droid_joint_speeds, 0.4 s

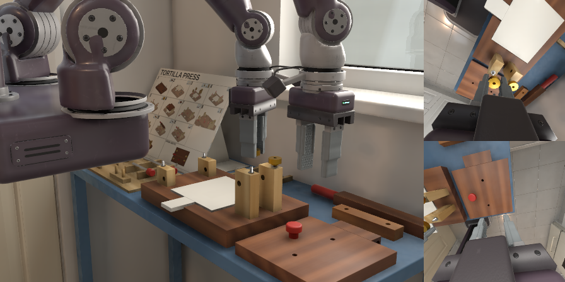R joints 25 20 20 116 0 24 -25, 352 -327 189, -1 0 -100, 1 -100 0, 40. L joints -49 36 25 76 -1 43 161, 366 -156 178, 1 1 -100, 93 37 1, 26. Torso joints 758. Base. Camera -213 -820 409, 57 79 -24, 81 -59 -1

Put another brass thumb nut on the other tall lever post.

[0.00, 0.00, 0.00, 0.00, 0.00, 0.00, 0.00, 0.58, -0.01, 0.06, 0.05, 0.00, 0.00, -0.10, -0.01, 1.00, 0.000, 0.000, 0.000, 0.000]
